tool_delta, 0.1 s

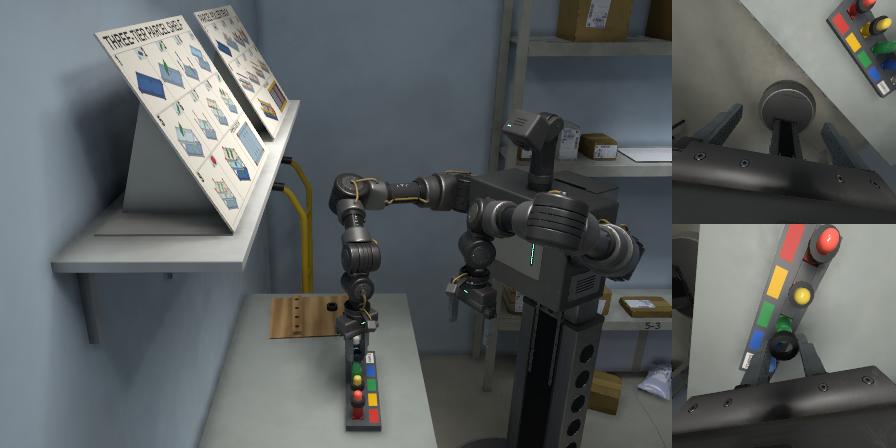R 50 934 1381, 0 100 0, -81 0 -58, 37. L 316 774 1249, 0 100 0, -50 0 87, 110. Base. Camera 1060, 0 37 93, 100 1 0

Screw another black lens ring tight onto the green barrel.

R500500504500500500494 L500500500 B500500500
